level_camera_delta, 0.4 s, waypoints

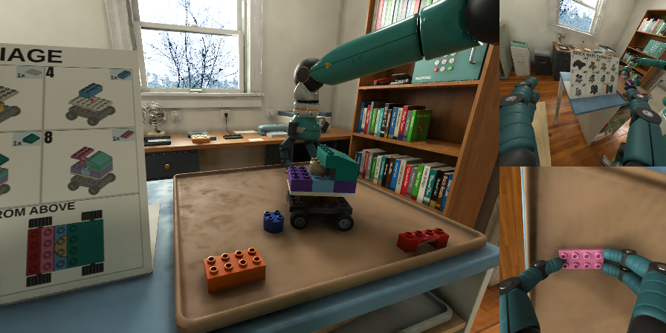R 126 187 558, -4 100 5, 57 7 -82, 54, tips 0 -36 133, 12 35 134, -12 35 134. L -543 -117 -197, 14 19 97, 97 -22 -10, 126, tips 0 75 145, 12 -74 147, -12 -74 147. Base. Head -45 17. Camera 1081, 0 29 96, 100 0 0

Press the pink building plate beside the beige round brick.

R500503500500500500495t500504498i500500500m500500500 L500500500 B500500500
